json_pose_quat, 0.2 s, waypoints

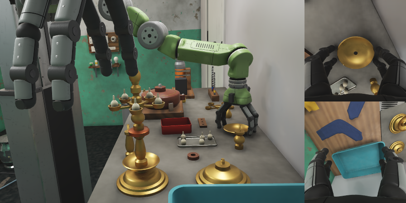R 385 -513 342, 0 0 -100, 0 100 0, 126, tips 18 -74 147, 18 74 147, -18 74 147, -18 -74 147. L 524 209 19, 0 0 -100, 90 -44 0, 99, tips 18 58 146, 18 -58 146, -18 -58 146, -18 58 146. Base. Camera 540 -766 391, -31 91 -27, 95 31 -6
{"right": {"position": [0.385, -0.513, 0.342], "rotation": [0.000, 0.000, 1.000, -0.001], "gripper": 0.126, "thumb": [0.018, -0.074, 0.147], "index": [0.018, 0.074, 0.147], "middle": [-0.018, 0.074, 0.147], "ring": [-0.018, -0.074, 0.147]}, "left": {"position": [0.524, 0.209, 0.019], "rotation": [0.001, 0.849, 0.529, -0.001], "gripper": 0.099, "thumb": [0.018, 0.058, 0.146], "index": [0.018, -0.058, 0.146], "middle": [-0.018, -0.058, 0.146], "ring": [-0.018, 0.058, 0.146]}, "base": [0.000, 0.000, 0.000]}

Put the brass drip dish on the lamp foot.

{"left": {"rotation": [0.001, 0.849, 0.528, 0.000], "gripper": 0.091, "thumb": [0.018, 0.051, 0.146], "index": [0.018, -0.052, 0.146], "middle": [-0.018, -0.052, 0.146], "ring": [-0.018, 0.052, 0.146]}}
